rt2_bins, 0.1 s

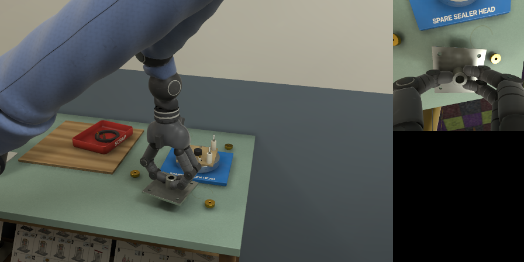R 263 -613 58, -3 -5 -100, -57 -82 6, 17, tips 0 -21 158, 15 18 161, -15 18 161. Base. Camera -600 -508 620, 89 -17 -43, -17 -98 4

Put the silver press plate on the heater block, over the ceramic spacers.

0 136 123 142 128 128 130 251 128 128 128 128 129 128 128 129 128 128 128 128
